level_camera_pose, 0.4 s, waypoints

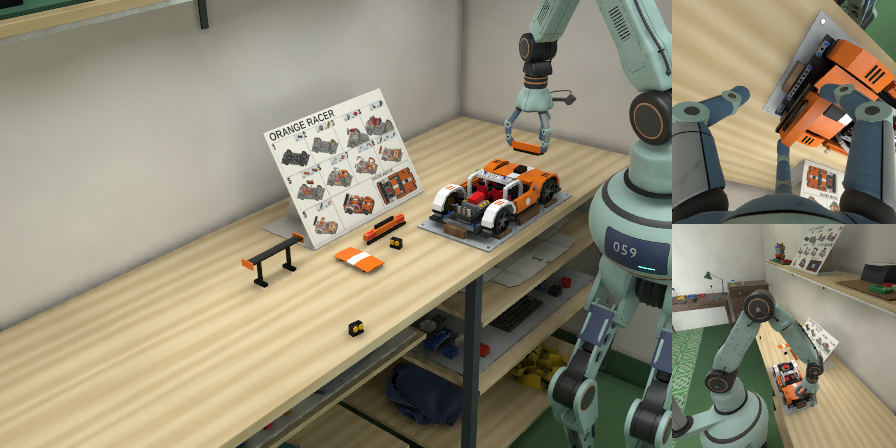R 482 801 2009, 0 100 -3, -67 -3 -74, 88, tips 0 -51 146, 46 26 147, -46 26 147. Base. Camera 928, -2 45 89, 100 5 0
R620700752500600497433497426088t500500500i500500500m500500500 B500500500

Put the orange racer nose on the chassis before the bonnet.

R624705750501600496433498425074i481498498m519497498
